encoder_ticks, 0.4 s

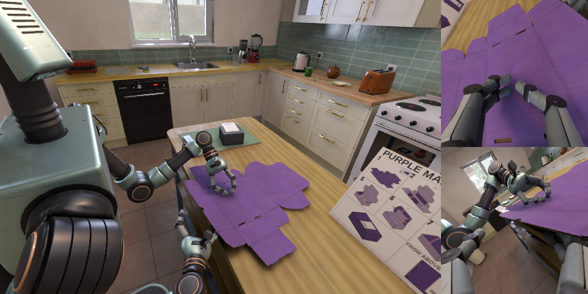R joints -35 2 132 82 -60 38, 340 -40 898, 49 87 -10, 75 -47 -46, 102, tips 0 -59 146, 12 62 146, -12 58 147. L joints 20 -4 100 48 -106 2, 510 40 880, 6 -76 -65, -94 18 -29, 6, tips 0 10 143, 12 -13 147, -12 -14 146. Torso joints 644. Base. Camera 147 -477 1473, 45 72 -52, 86 -52 3
1647,2072,3547,2977,1361,2483,102,0,-59,146,12,62,146,-12,58,147,2275,2004,3181,2591,839,2075,6,0,10,143,12,-13,147,-12,-14,146,644,0,0,2048

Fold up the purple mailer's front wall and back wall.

1642,2041,3536,2953,1347,2328,99,0,-59,145,12,55,147,-12,58,146,2264,2006,3151,2581,863,2046,15,0,19,147,12,-14,147,-12,-13,147,644,0,0,2048
